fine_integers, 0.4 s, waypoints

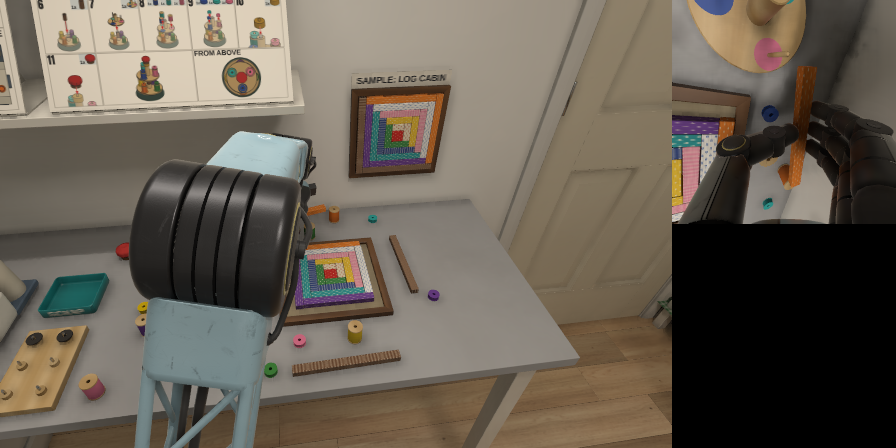R 816 146 51, 35 21 -92, 75 53 40, 11, tips 0 7 164, 30 41 178, 0 41 179, -30 42 178. Camera 92 -165 679, 75 19 -63, 25 -97 1
81620,14646,5124,13323,25535,5172,1138,0,663,16407,3034,4069,17790,0,4132,17889,-3035,4155,17839

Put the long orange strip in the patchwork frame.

78993,8827,6124,8364,28234,5653,0,0,1112,16313,3034,3735,17737,0,3956,17874,-3034,3879,17812
